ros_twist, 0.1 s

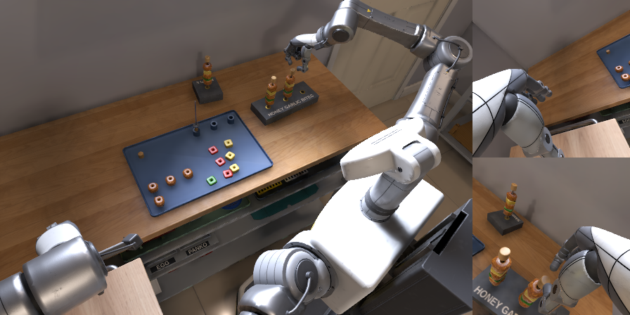R 565 -372 193, 1 12 -99, 100 -6 0, 12, tips 16 31 122, 18 71 124, 7 47 80, -11 43 71. L 359 504 324, 0 0 -100, -100 0 0, 104, tips 9 10 133, 25 -112 135, 6 -113 135, -11 -113 131. Camera 33 485 967, 39 -45 -80, -69 -72 6

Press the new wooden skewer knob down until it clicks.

right_twist: {linear: {x: 0.001, y: 0.001, z: -0.013}, angular: {x: 0.00, y: 0.00, z: 0.00}}
right_gripper: {position: 0.005}
right_thumb: {thumb_x: 0.000, thumb_y: 0.000, thumb_z: 0.000}
right_index: {index_x: 0.000, index_y: -0.018, index_z: 0.001}
right_middle: {middle_x: 0.000, middle_y: 0.000, middle_z: 0.000}
right_ring: {ring_x: 0.000, ring_y: 0.000, ring_z: 0.000}
left_twist: {linear: {x: 0.000, y: 0.000, z: 0.000}, angular: {x: 0.00, y: 0.00, z: 0.00}}
left_gripper: {position: 0.104}
left_thumb: {thumb_x: 0.000, thumb_y: 0.000, thumb_z: 0.000}
left_index: {index_x: 0.000, index_y: 0.000, index_z: 0.000}
left_middle: {middle_x: 0.000, middle_y: 0.000, middle_z: 0.000}
left_ring: {ring_x: 0.000, ring_y: 0.000, ring_z: 0.000}
